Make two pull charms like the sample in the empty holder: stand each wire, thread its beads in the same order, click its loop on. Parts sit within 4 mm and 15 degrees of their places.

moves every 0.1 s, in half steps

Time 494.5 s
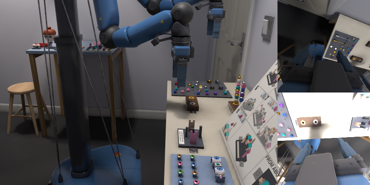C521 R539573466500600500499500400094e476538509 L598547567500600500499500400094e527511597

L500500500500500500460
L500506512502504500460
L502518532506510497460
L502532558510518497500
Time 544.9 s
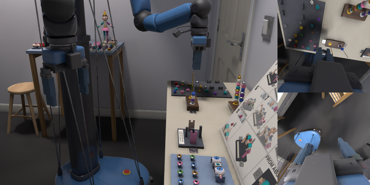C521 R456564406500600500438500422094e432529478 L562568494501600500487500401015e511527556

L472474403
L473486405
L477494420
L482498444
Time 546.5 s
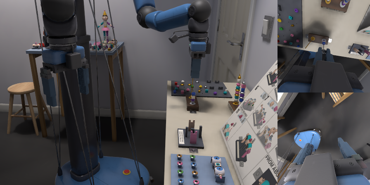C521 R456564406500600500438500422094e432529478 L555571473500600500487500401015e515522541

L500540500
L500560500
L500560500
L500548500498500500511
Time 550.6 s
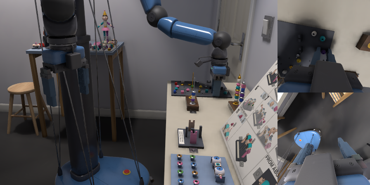C521 R456564406500600500438500422094e432529478 L587601504500600500486500401016e526522551

hold
hold
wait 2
L500480500
L495460497
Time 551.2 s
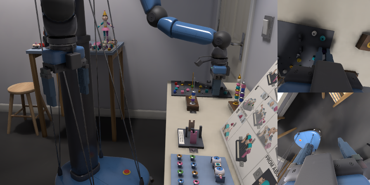C521 R456564406500600500438500422094e432529478 L587599504500600500486500401013e525522551

L483450482
L468446470
L456440460
L451436452
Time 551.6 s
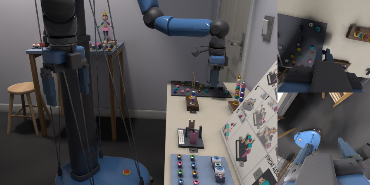C521 R456564406500600500438500422094e432529478 L581587498500600500486500401013e521523551

L451434450500498500500
L451436450
L446438449
L444442445
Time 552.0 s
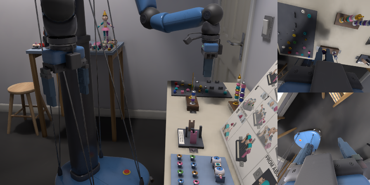C521 R456564406500600500438500422094e432529478 L571575488501600500487500401013e518523547

L441458442
L441474442
L451490452
L465500466
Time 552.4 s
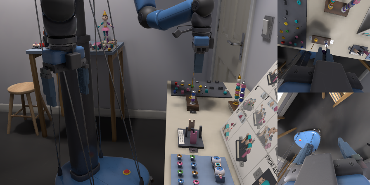C521 R456564406500600500438500422094e432529478 L558567475500600501487501401013e516522541

L483502482
L495500495498500500500
hold
hold
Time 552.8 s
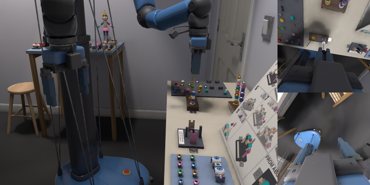C521 R456564406500600500438500421094e432529478 L555567473500600500487500401013e515521541

L500510500
L500520500
L500522500
L502522500
